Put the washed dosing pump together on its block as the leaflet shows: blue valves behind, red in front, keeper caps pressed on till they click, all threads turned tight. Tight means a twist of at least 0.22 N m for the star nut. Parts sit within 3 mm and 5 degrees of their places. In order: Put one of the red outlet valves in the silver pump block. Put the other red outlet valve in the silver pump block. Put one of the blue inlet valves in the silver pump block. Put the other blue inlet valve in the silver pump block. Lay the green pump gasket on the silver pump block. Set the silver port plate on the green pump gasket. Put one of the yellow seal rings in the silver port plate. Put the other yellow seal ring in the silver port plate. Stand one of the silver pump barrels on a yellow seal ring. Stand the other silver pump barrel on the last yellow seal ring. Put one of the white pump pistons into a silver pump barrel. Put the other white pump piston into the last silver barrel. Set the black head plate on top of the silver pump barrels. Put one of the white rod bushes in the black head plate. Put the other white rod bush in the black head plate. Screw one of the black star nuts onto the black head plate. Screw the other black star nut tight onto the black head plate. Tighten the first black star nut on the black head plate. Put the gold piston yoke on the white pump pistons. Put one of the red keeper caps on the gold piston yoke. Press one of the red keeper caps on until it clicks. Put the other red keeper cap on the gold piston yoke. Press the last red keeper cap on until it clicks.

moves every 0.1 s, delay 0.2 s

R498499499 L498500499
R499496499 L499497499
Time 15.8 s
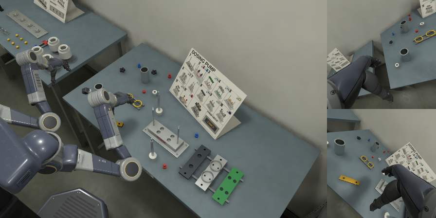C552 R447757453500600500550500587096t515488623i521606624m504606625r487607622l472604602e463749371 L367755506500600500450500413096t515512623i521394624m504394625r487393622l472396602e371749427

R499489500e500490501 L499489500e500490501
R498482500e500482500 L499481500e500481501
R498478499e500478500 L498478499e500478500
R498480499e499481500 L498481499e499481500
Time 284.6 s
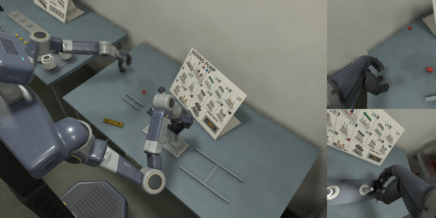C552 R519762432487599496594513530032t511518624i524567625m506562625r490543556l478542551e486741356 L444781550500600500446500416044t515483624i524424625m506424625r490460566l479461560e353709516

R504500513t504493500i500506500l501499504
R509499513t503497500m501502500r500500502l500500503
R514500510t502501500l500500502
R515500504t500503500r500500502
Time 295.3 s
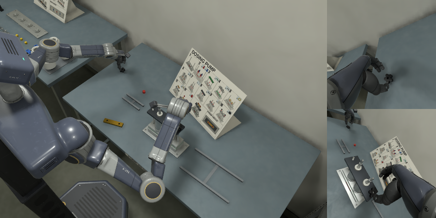C552 R515749435500600500523500597056t515511624i524582625m507583625r490540566l479539559e486738348 L435798571500600500477500403044t515483624i524424625m506424625r490460566l479461560e361718513

hold
L499504499
L499510499
L499516499
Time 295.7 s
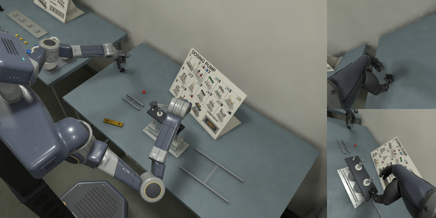C552 R515749435500600499522501598056t515511624i524582625m507583625r490540566l479539559e486738349 L435798571500600500477500403044t515483624i524424625m506424625r490460566l479461560e361718513

L499519500500499499500
L499516500
L499512499500500500500
hold
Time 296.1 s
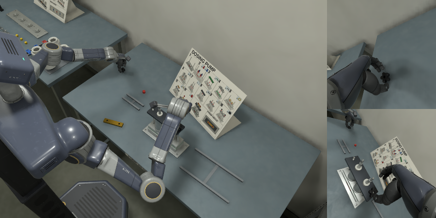C552 R515749435500600499522501597056t515511624i524582625m507583625r490540566l479539559e486738349 L435804571500600500478500402044t515483624i524424625m506424625r490460566l479461560e363722512

hold
L499499499
hold
Lt500495500i500504500m500504500
Lt500494500i500505500m500505500
Lm500505500
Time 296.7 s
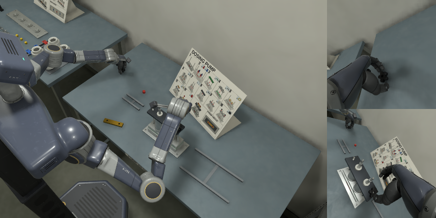C552 R515749435500600499522501597056t515511624i524582625m507583625r490540566l479539559e486738349 L435807571500600500478500402044t515483624i524424625m506424625r490460566l479461560e364724511

Lt500495500i500504500m500505500
Lt500496500i500504500m500505500
Lt500496500i500504500m500505500
Lt500495500i500504500m500505500
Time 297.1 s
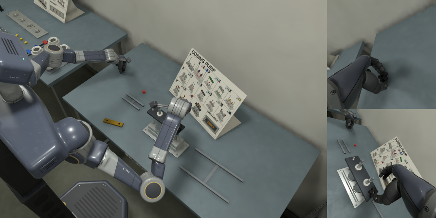C552 R515749435500600499522501597056t515511624i524582625m507583625r490540566l479539559e486738349 L435807571500600500478500402032t515477625i524429625m506430625r490460566l479461560e364724511

Lt499500500i500504500m500501500
Lt500499499i499500500m500501499
Lt500492498i499502499m500504498r500500499l500500499
Lt501485497i499504499m500507498r500500497l501500497
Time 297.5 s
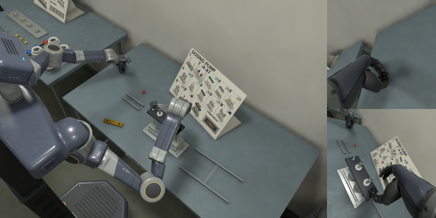C552 R515749435500600499522501597056t515511624i524582625m507583625r490540566l479539559e486738349 L435807571500600500478500402026t515475625i524434625m506434626r490460566l479461560e364724511

Lt501486497i500505499
Lt501488497r500500497l501499497
Li499506498r500500497l501499497
Lr500500497
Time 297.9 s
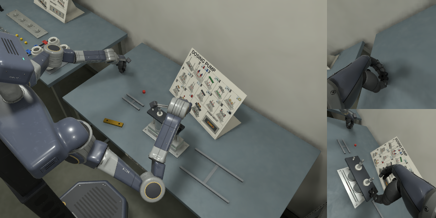C552 R515749435500600499522501597056t515511624i524582625m507583625r490540566l479539559e486738349 L435807571500600500478500402024t515472624i524433625m506434625r490460564l479461557e364724511

Lr500500497l500500498
hold
R499498499t500505500i500496500m500496500 L499498499i499506499r500499497l500500498
R498492499i500495500m500495500e504493499 L498491499
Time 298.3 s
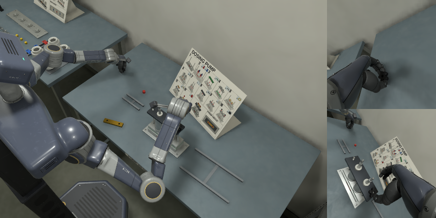C552 R515749435500600499522501597056t515511624i524582625m507583625r490540566l479539559e486738349 L435807571500600500478500402023t515472624i524433625m506435625r490460560l479460554e364724511

R497486497t500505500i500495500m500495500 L497482498
R493482492i500499500m500499500 L493471494r500499499l500499499e485481508
R486481486t500508499i499496500m500497499r500500498l500500499 L489461490e478475510
R479488478t500502500i500498500m500498500r499500500l500499500 L483455485t501488497r499499499l500499499e470473509
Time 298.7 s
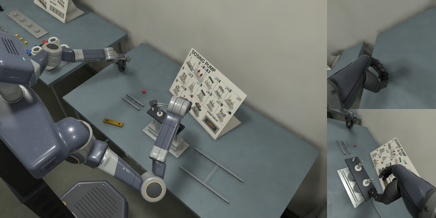C552 R515747435500600499522501597048t515515624i524578625m507579625r490540566l479539559e487735348 L434805571500600500478500402023t515472624i524433625m506435625r490459558l479460552e362723512

R473498471t500508499i499495499m500495499r500500498l500500499 L480454481t501486496i499507498m500507497r499499499l500499499e469474507
R469507467t500497500i500501500m500500501r500500501l500500501 L478454480t501485496i499508498e468473504
R469513466 L477454479t501484496i498509498m499508497r500498499e470472502
R471514469 L477454479
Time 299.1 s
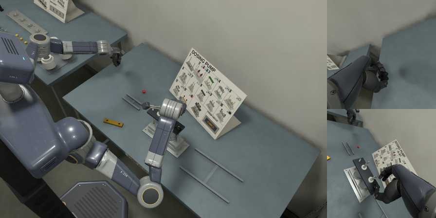C552 R509741428500600500522500597040t515520624i524575625m507576625r490540565l479539559e484737342 L429788566500600500478500402023t515472624i524433625m506435625r490458557l478459551e349711516

R474513473m500501500 L478455479
R481509480 L478455480e474474495
R488506487 L478456480e474472493
R494503493 L479458481e478474492
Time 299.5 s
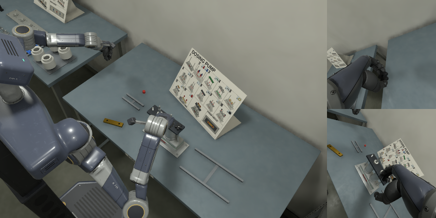C552 R494747413500600500522500597043t515518624i523576625m507576626r490540566l479539560e471747333 L419766557500600501478501402022t515471624i524434626m505436625r490457556l478459551e336699516

L482463483e482479492
L487472487
L491482491e490496496
L495491496t500487496i499508498m501506498e496503499
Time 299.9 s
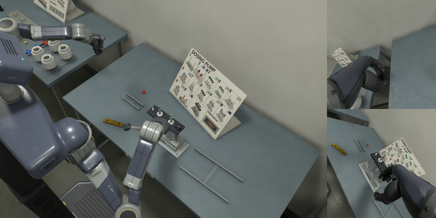C552 R491749409500600500522500597043t515518624i523576625m507576625r490540566l479539560e466749331 L410749549500600500478501402022t515471624i524434626m505436625r490457556l478459551e325689512

L498497498t500490497i499506498m501504498
hold
hold
hold
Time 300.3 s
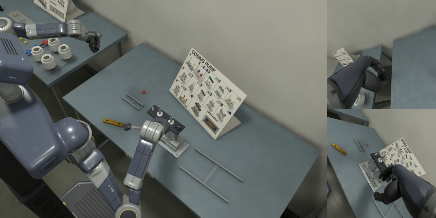C552 R491749409500600499522501598043t515518624i523576625m507576625r490540566l479539560e466749331 L408744547500600500478500402022t515472624i524434625m506435625r490457556l478459551e323688511

hold
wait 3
Le500506501
Le499515502
Le501523503
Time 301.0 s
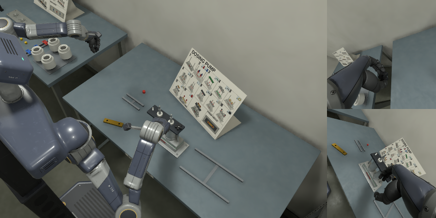C552 R491749409500600499522501598043t515518624i523576625m507576625r490540566l479539560e466749331 L408744547500600500478500402023t515472624i524434625m506435625r490457556l478459551e323688511

hold
Le501508501
R500500498
hold
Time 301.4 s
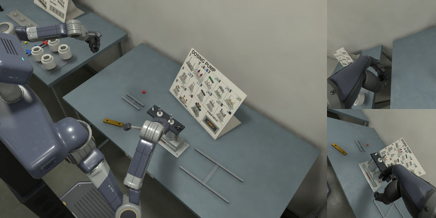C552 R491749409500600499522501598043t515518624i523576625m507576625r490540566l479539560e466749331 L408744547500600500478500402023t515472624i524434625m506435625r490457556l478459551e322695512

hold
hold
B500499500
B500495500
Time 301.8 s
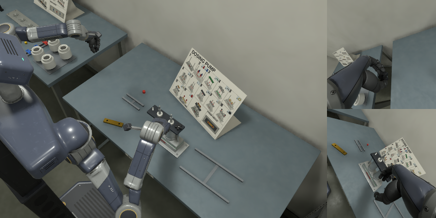C552 R492749409500600499522501597043t515518624i523576625m507576625r490540566l479539560e467749331 L408744547500600500478500402023t515472624i524434625m506435625r490457556l478459551e322695512

R499499499 B500487500
B500478500
B500470500
B501462500
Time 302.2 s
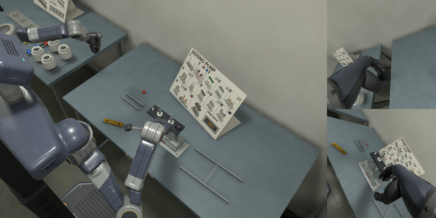C552 R493748408500600499522501598043t515518624i523576625m507576625r490540566l479539560e468749329 L409744545500600499478500402023t515472624i524434625m506435625r490457556l478459551e324695510

L502498497 B501455500
B501450501
B500445501
B501440500
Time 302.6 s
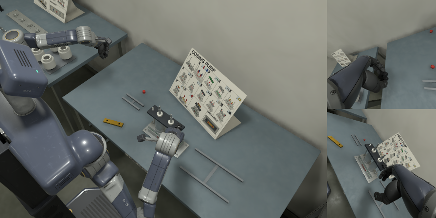C552 R507749395500600499522501597043t515518624i523576625m507576625r490540566l479539560e480749319 L423744533500600500478500402023t515472624i524434625m506435625r490457556l478459551e336695500

B501436500
B501434500
B500433501
B500432501
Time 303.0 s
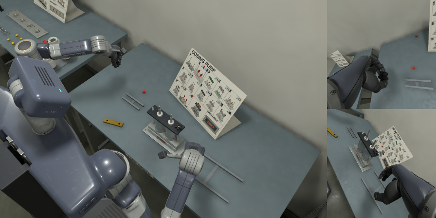C552 R524748380500600499522501598043t515518624i523576625m507576625r490540566l479539560e499749302 L440744518500600500478500402023t515472624i524434625m506435625r490457556l478459551e355695482

B501433500
B501435500
Lt501489497i499507498m500504499 B501437500
B501441501
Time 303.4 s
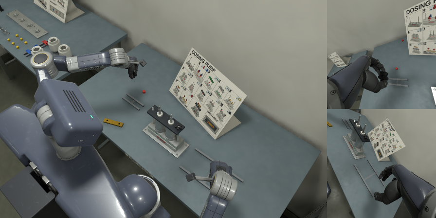C552 R549749358500600499522501598043t515518624i523576625m507576625r490540566l479539560e521749282 L464744495500600500478500402023t515472624i524434625m506435625r490457556l478459551e377695463

B501446501
B500452500
B500458500
B500465500
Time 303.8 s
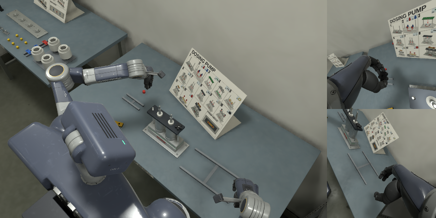C552 R568749341500600500522501598043t515518624i523576625m507576625r490540566l479539560e541749265 L483744478500600500479500402023t515472624i524434625m506435625r490457556l478459551e396695445

R497499501 B501472500
B501481500
B500489500
R497499501500500500500
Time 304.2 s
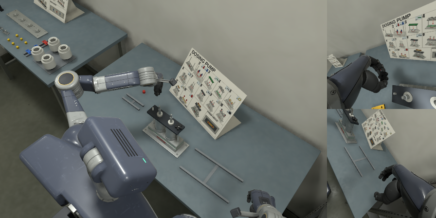C552 R578749331500600500522500598043t515518624i523576625m507576625r490540566l479539560e553749254 L494744469500600500479500402023t515472624i524434625m506435625r490457556l478459551e407695435

hold
hold
hold
R501500499
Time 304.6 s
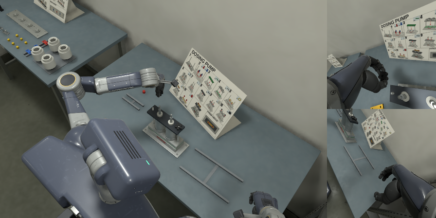C552 R579749331500600500522501598043t515518624i523576625m507576625r490540566l479539560e554749252 L494744468500600500479500402023t515472624i524434625m506435625r490457556l478459551e410695433

hold
hold
hold
hold
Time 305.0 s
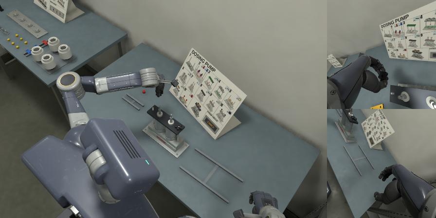C552 R579749331499600500522501598043t515518624i523576625m507576625r490540566l479539560e554749252 L495744468500600500478500402023t515472624i524434625m506435625r490457556l478459551e410695433

L495500495
L491501490
L485503484
L482505481
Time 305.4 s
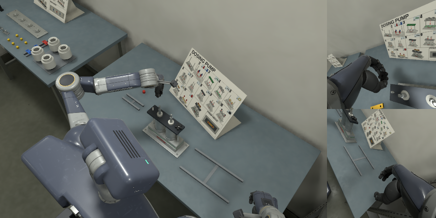C552 R579749331500600500522501598043t515518624i523576625m507576625r490540566l479539560e554749252 L494744467500600500478500402023t515472624i524434625m506435625r490457556l478459551e409695432

L484509483e485502493
L489513488
L494513494
L498511498
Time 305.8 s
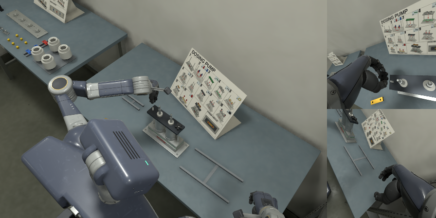C552 R579749331500600500522500598043t515518624i523576625m507576625r490540566l479539560e555749252 L487748460500600500479500402023t515472624i524434625m506435625r490457556l478459551e402697430

L500506499
hold
Lt502489498m500504499
hold
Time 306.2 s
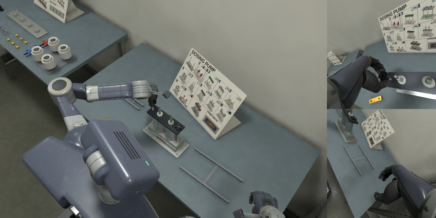C552 R579749331500600499522501598043t515518624i523576625m507576625r490540566l479539560e555749252 L486751459500600500478500402023t515472624i524434625m506435625r490457556l478459551e401699429

hold
hold
hold
L498501500
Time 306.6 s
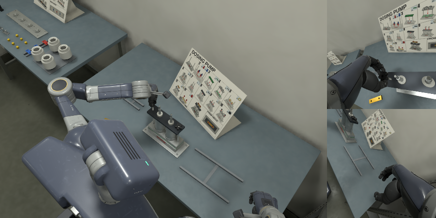C552 R579749331500600500522501598043t515518624i523576625m507576625r490540566l479539560e555749252 L486751459500600500478500402023t516472625i524434625m506435625r490457556l478459551e401699429

L498503500501500499500
L498507499
L499511499
L499513499
L500512499
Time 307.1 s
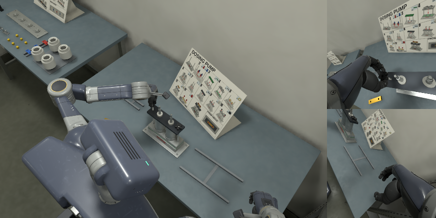C552 R579749331500600500522501598043t515518624i523576625m507576625r490540566l479539560e555749252 L486753459501600501479501402023t516472625i524434625m506435625r490457556l478459551e400700429

L499511499
L499509499
L499508499
L499506500500503499500
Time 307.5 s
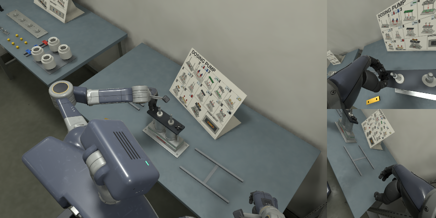C552 R579749331500600500522501598043t515518624i523576625m507576625r490540566l479539560e555749252 L486759459501600501478501402023t516472625i524434625m506435625r490457556l478459551e400704429

L500504500500520499500e485498491
L499501499500536500500e473493484
L499501499501541500500t500487496i498508498e477490485
L499502499501540500500t499486496i498509498m500505499e483487489
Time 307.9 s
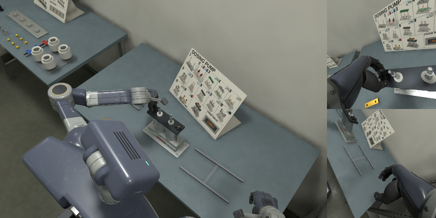C552 R579749331500600500522501598043t515518624i523576625m507576625r490540566l479539560e555749252 L486761459501600500467501406022t516472625i524434625m506436625r490457556l478459551e397705427

L499501499501538500500t499485495i498510497m500506498
L499501499500536500500
L499501500500534500500
L499500500501523499500t501484495i499507498m500507497
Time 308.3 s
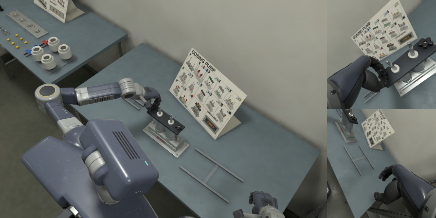C552 R579749331500600500522500598043t515518624i523576625m507576625r490540566l479539560e555749252 L486761459501600500424501435022t516471624i524433625m506435626r490457556l478459551e389700422

L499500499500510499500
hold
L499500499t500486496
Lt500488497i499506499m501505498
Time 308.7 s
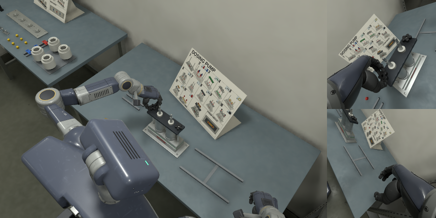C552 R579749331500600500522501598043t515518624i523576625m507576625r490540566l479539560e555749252 L486761459502600500405502470021t516471624i524434625m505436625r490457556l478459551e389706421

L502501499500500503500t500495499i500502500m500502499
L505502500498500507500t500501500i500499500m500499500
L506503500497500508500t500501500i500498500m500498500
L506503500498500507500t500502500i500496500m500496501
